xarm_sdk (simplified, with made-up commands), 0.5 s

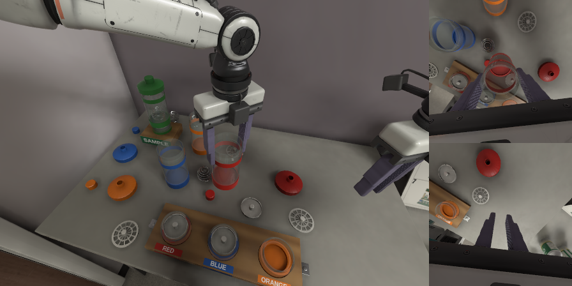R 369 -310 178, 0 0 -100, 26 -97 0, 25. L 451 -10 178, 1 -1 -100, 50 -87 1, 75. Base. Head 3 45. Camera 151 4 512, 70 4 -71, 5 -100 0
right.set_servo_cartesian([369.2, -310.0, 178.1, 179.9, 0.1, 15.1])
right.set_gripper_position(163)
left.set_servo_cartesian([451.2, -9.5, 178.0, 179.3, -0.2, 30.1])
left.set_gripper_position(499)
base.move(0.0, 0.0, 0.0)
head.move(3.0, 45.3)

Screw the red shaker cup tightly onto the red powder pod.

right.set_servo_cartesian([369.2, -310.0, 178.2, 179.8, 0.1, 15.1])
left.set_servo_cartesian([358.2, 79.6, 209.3, 180.3, 0.0, 63.8])
left.set_gripper_position(420)
base.move(-0.1, 0.0, 0.0)
